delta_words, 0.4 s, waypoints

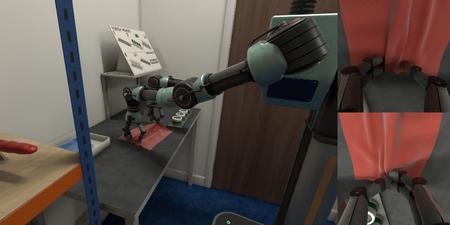R -66 416 996, -1 100 1, -89 -1 45, 0, tips 0 -13 143, 12 -2 143, -12 -4 144. L -160 443 827, 0 100 0, 89 0 -46, 47, tips 0 32 145, 12 -31 146, -12 -31 146. Base. Camera 1216, 1 34 94, 100 -3 0

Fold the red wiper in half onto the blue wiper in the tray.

R down 1 tipaway 0t500522488i500484491m500482489 L down 7 tipaway 0 open 1t500500500i500500500m500500500 B500500500
